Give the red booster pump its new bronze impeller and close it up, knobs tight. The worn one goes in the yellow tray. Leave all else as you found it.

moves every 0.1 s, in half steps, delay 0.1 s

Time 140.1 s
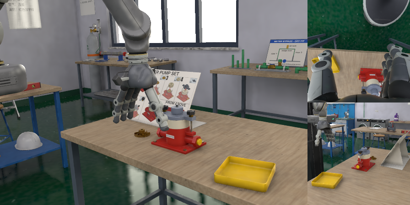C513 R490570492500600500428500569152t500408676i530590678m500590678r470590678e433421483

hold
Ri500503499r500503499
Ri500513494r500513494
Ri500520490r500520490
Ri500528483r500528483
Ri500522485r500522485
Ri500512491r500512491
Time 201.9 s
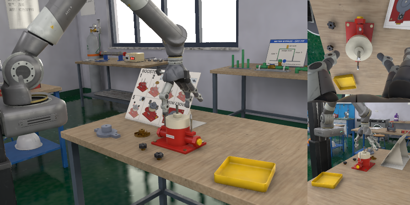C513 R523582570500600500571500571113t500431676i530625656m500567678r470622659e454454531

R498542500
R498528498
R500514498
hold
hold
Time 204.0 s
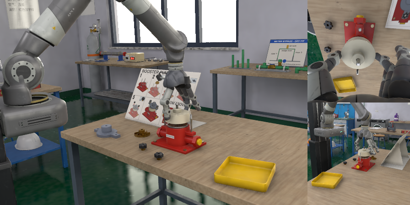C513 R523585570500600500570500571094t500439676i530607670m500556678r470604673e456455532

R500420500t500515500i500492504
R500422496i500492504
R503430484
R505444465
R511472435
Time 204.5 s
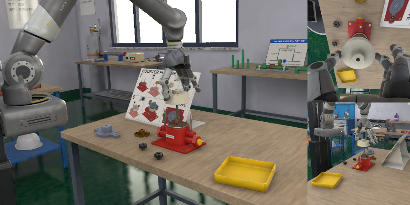C513 R524564567501600500570500571094t500439676i530596676m500556678r470605672e447448528

R513500413
R515522407
R515536409
R513548413
R512556415
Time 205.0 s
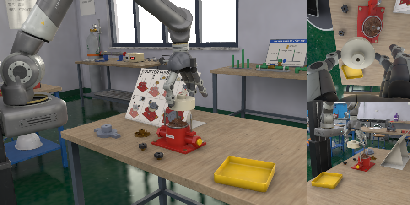C513 R527568544500600500570500571094t500438676i530596676m500555678r470605672e447446519

R512560419
R510564425
R509572433
R509578439
R508584447
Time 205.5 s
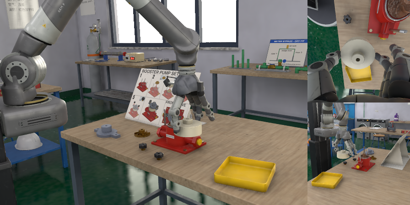C513 R530587523500600500570500571094t500438676i530596676m500555678r470605672e456452513

R507586457
R502584472
R501574484
R500552494
R500530498
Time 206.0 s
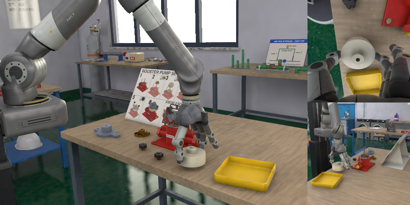C513 R531610514499600500570501571094t500438676i530596676m500555678r470605672e468463509

R500516500
R500510502
hold
hold
R498504500t500512500i500499500m500481499r500502499
Rt500504500m500494500r500501499
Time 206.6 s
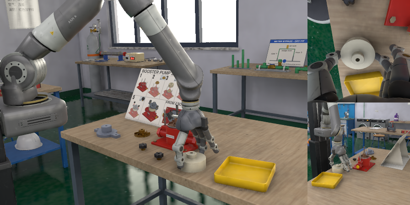C513 R531613514500600500570500571094t500438676i530596676m500555678r470605672e471466509

Rt500499500i500501500m500501500r500501500
Rt500498500i500501500m500502500
Rt500497500m500503500r500499501
Rt500496500m500503500r500499501
R500500500t500492500i500514492m500511500r500509494
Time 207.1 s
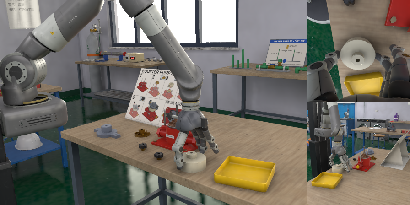C513 R531613514500600500570500571099t500435676i530596676m500558678r470606672e471466509

Ri500517490m500509500r500508494
Rt500497500i500520487r500514489
Rt500501500i500515489r500508494
Ri500511492r500511491
Ri500507494r500507494
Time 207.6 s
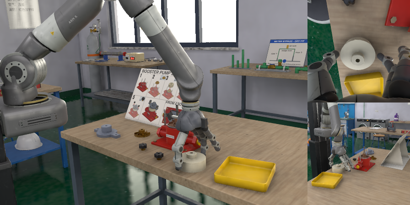C513 R531614514500600500570500571115t500429676i530616664m500567678r470617663e471466509

Ri500505496
Rr500505496
hold
R500498500502500500500t500504499m500495500r500503497
R500484500504500498500t500512499m500487500
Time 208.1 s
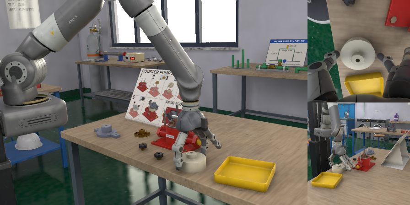C513 R531613514500600500570500571113t500430676i530625657m500567678r470624658e471466509

R500468498506500494500m500487500
R498454498506500494500t500509500m500487500
R498444502502502498500t500496501m500497501
R499438510500508502500t500501501i500496504m500491500r500496504
R498434522500512502500t500504500i500493506m500490499r500493506
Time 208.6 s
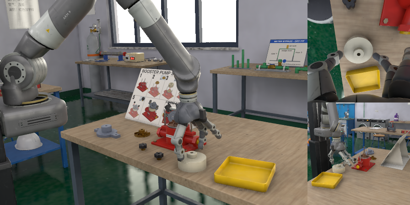C513 R531604514504600503571495571089t500440676i530625657m500552678r470624657e465459506

R495436539500516500500i500500499m500493500r500501499
R492442553500516500500t500512499i500503497m500489500r500503497
R491448563500516502500t500511500m500488501
R489454567500516502500t500512500m500488500
R489460571500514500500t500512500m500488500
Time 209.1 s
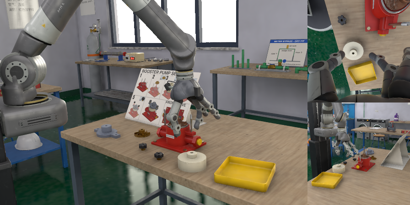C513 R529587526504600503580495560067t500448676i530624657m500539678r470624657e455451513

R490464573500514500500t500512500m500495500
R490468575500516500500t500512500m500495500
R490470575500516500500t500512500m500497500
R488474577500514502500t500502499i500499501m500496499
R488478577500514502500t500507498i500495505m500486496r500495504
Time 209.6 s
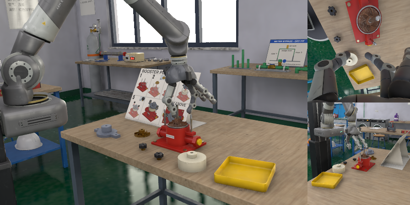C513 R526577546505600502588495547040t500465676i530625656m500528678r470625657e448448522

R488482577500516500500t500505500i500500501m500499500r500500501
R488486573500516500500t500506499i500498501m500495499r500499501
R491494563500514500500t500501501i500502498m500506502r500503498
R494508547500514500500t500501501
R498526524i500503497
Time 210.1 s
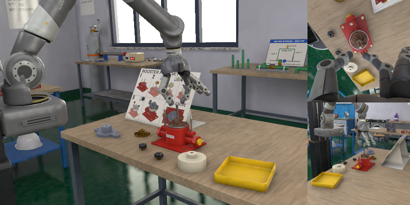C513 R523573567504600501594496533027t500471675i530620661m500521677r470624658e446448531

R498538506502502500500i500505496
R500536498
R500526498
R500512500i500503497
R500504500
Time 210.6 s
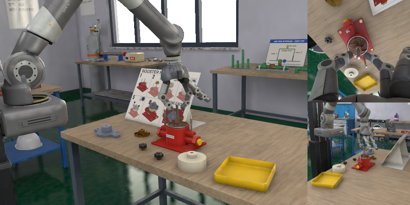C513 R523581570504600501596496529031t500471676i530623658m500525678r470625657e450452534

R500500500
Ri500503497
hold
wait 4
R500514500
R500530500
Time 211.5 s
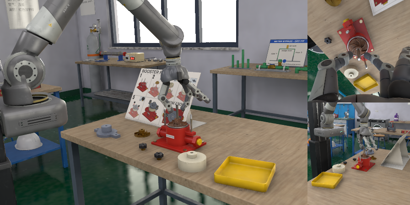C513 R523581570504600502595495529031t500471676i530622659m500525678r470625657e450452534

R500540500500498500500
R500540500
R500534498
R500524500
R498512500
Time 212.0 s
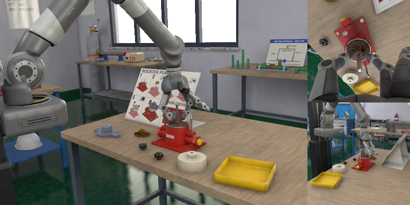C513 R523592570504600501595496530031t500471676i530622659m500525678r470625657e454456536

hold
R500500500
hold
R500500500500502500500t500505500i500503498m500496500
R500498500500508500500m500495500
R500500500500514500500t500501500
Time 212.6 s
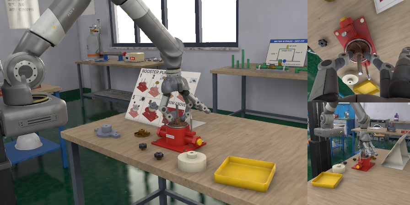C513 R523593570504600502595495530030t500472676i530623659m500525678r470625657e455456537

R500500500500518500500t500502499i500501499m500497499
R500500500500516500500t500509497i500496504m500488496r500497503
R500500500500510500500t500515495i500493506m500480492r500493506
Rt500515495i500493506m500477491r500491507
Rt500514495i500492506r500492506
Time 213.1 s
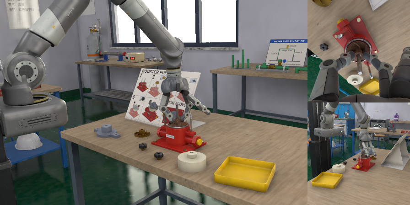C513 R523592570504600501599495517019t500478675i530621660m500520677r470622659e454456538

Ri500492506r500492506
R500498502t500511496i500492506m500481492r500492505
R500494500t500506498i500492505m500488495r500492505
R500490500i500492505m500489496r500492505
R500486500t500507498i500493504m500486495r500492505
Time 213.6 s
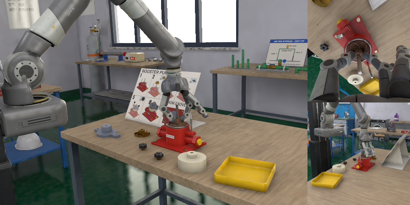C513 R523592570504600501599496516019t500478675i530610669m500520678r470609669e454456538

R500484500t500509497i500493504m500484494r500492505
R500480500t500511496i500494503m500482493r500492504
R498476500t500512496i500495502m500480492
R498472500t500514495i500496502m500478491
R500468502i500496502r500497501
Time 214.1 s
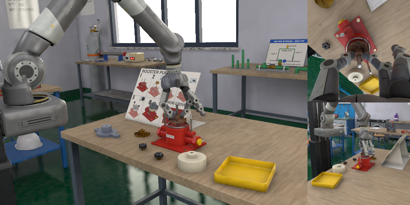C513 R523588570505600501599495516019t500478675i530599674m500520678r470598675e452454537

R500462500i500496502
R500452500i500497501m500477490
R500440500
R500432500
R502434496
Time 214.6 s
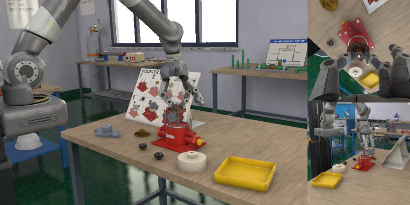C513 R523576570505600501599495516018t500478675i530594677m500520678r470595676e447450535

R512454479500508500500
R527480460500516500500
R541504437500518502500
R550522420500518502500
R554530414500518500500
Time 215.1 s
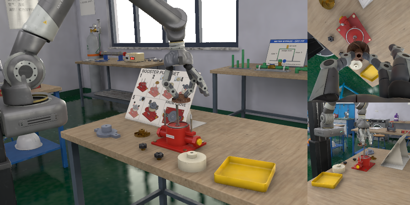C513 R528566561505600501600495507018t500478675i530594676m500520678r470595676e445448531

R554534414500518498500
R552536416500518498500
R552538416500518500500
R552540416500518500500
R552540416500518498500e548534470
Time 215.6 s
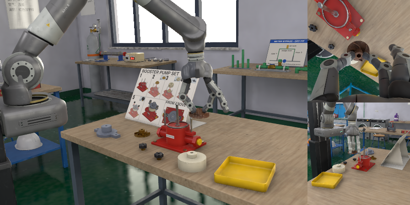C513 R543576537504600500599496489018t500478675i530594676m500520678r470595676e457455526

R550540418500516498500e548538468
R550540418500516498500e546542470
R552542418500518498500e546546470
R552542418500518498500e546550468
R550542418498518498500
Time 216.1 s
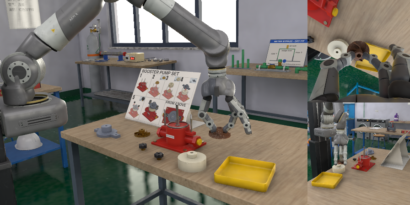C513 R557588514504600499596496473018t500478675i530594676m500520678r470595676e471467517

R550542418500518498500
R548542422500518498500
R544540426500518498500
R536530445500518498500
R525518462500516498500
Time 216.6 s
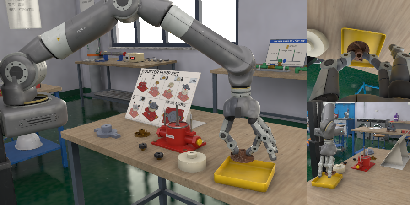C513 R571601491503600498590496456018t500478675i530594676m500520678r470595676e483484508

R513508481498510498500
hold
hold
hold
hold
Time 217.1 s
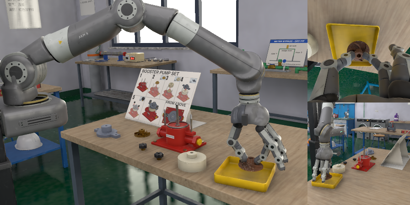C513 R574604486504600497586495449018t500478675i530594676m500520678r470595676e486489506

hold
hold
R502510502
R506524504
R504534504502500500500
R502534502
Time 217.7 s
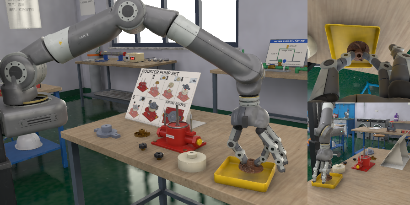C513 R575606487504600497586495449018t500478675i530594676m500520678r470595676e487492506

R500528498
R500518500
R498508500
hold
hold
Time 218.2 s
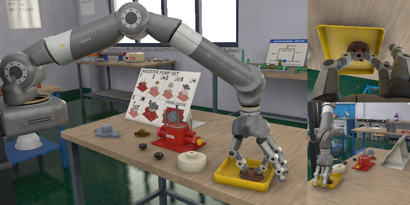C513 R575613487504600498586496449018t500478675i530594676m500520678r470595676e488496505

R500500500
R500502500t500510496m500483493
R500502500500496500500t500503499m500494498
R500502500500490500500t500499500m500501500
R500500498500484500500t500498500m500502500
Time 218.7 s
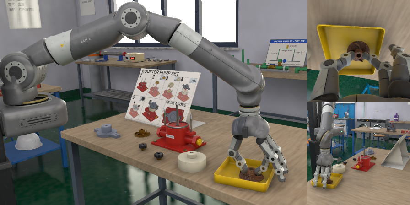C513 R575613487504600498587495450019t500478675i530594676m500520678r470595676e488496505

R500500498500482500500t500497500m500503500
R500498500500488500500t500497500m500503500
R500492502500494500500t500497500
R500476500500496500500
R496458502500500500500i500515492m500502500r500514493
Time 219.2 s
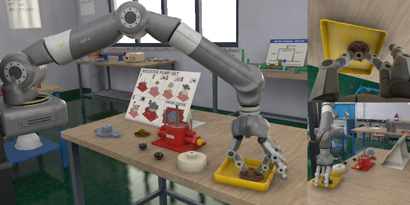C513 R575613487505600498592495461026t500474675i530594676m500524678r470595676e488495504

R485442517500510500500t500499500i500517491r500520489
R471432538500520500500t500499500i500517490r500522486
R458432555500524502500i500516489r500516489
R449440566500524502500i500514490r500511491
R444448575500524502500i500510492
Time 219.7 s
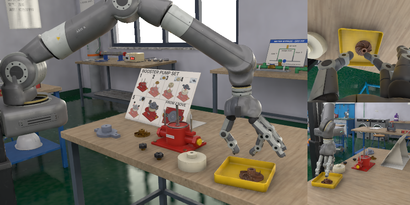C513 R569597494505600498587495451030t500473675i530614666m500526678r470618663e481480510

R440452577500524502500i500505496r500502498
R440456579500524502500i500502498r500503497
R440460579500524502500i500504496r500503497
R438462581500524502500i500503497r500503497
R438466579500524502500i500503497r500503497
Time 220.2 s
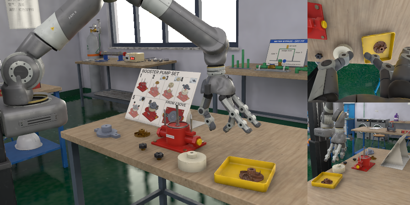C513 R553584515505600497573495432030t500472675i530622659m500526678r470619662e466463524

R438470581500524502500i500504496r500503497
R438472581500524504500r500503497
R436474583498524504500
R436478583498524502500
R436480583500524500500i500503497
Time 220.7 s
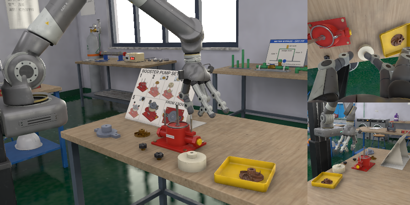C513 R536576538503600496555495416030t500472675i530622659m500526678r470616664e451453535

R436482583500524502500r500506495
R436486583500524502500i500504496
R436492585500524502500
R434494583500524502500i500503497r500505496
R434498583500522500500r500505496
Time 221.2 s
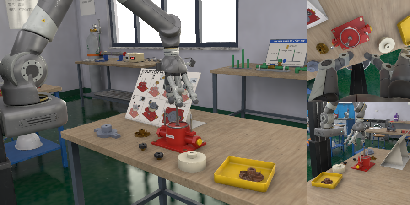C513 R518571561502600496533495406030t500472675i530622660m500526678r470618663e437448544

R434506583500522500500r500505496
R436512583500524502500r500504496e474500524
R438520583500524502500i500503497
R440528581500524500500
R440540577502524500500
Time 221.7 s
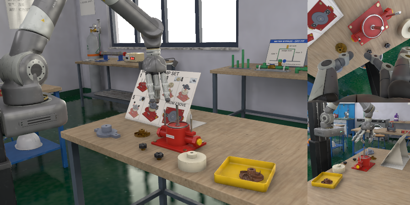C513 R500573585501600495511495401030t500472675i530620661m500526678r470623658e428447552

R443552571502522500500i500503497
R452568560500522500500
R462580551500524500500i500503497
R473588538502524500500i500506494
R484586523502524500500
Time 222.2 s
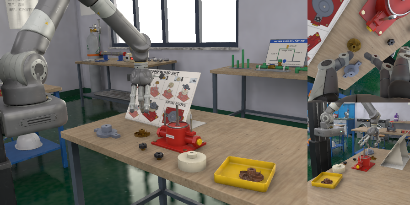C513 R486590603500600494487494401030t500472675i530618663m500526678r470624657e425456566

R493568511502524500500
R498548504502522500500
R498524500502512500500
R500506498
hold
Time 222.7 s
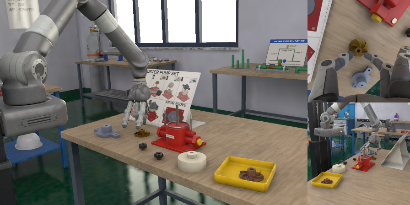C513 R484606607498600495468495405030t500472675i530619662m500526678r470624657e427465575

hold
hold
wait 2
R500518500
R500536500
R502540500
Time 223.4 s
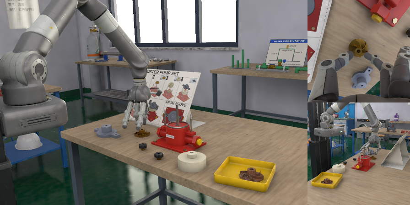C513 R483608607498600496468495405030t500472675i530619662m500526678r470625657e428466576

R502530500
R500514498
R500502500
R500500500
hold
